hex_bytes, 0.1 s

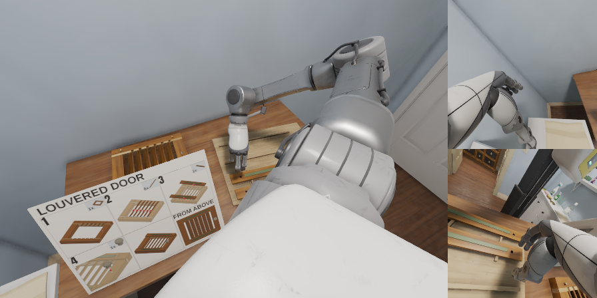R 62 602 449, -1 100 -1, -6 -1 -100, 49, tips 13 18 134, 26 83 135, 7 83 135, -11 43 71. L -606 112 -12, 0 100 0, 81 0 -59, 104, tips 9 10 133, 25 -112 135, 6 -113 135, -11 -113 131. Base. Head -54 50. Camera 690, 0 77 64, 100 0 0

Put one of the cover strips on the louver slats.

9238148077F4800728878800800800800800800800800800800800800800800800800800800000800800800800800800800800800800800800800800800800800
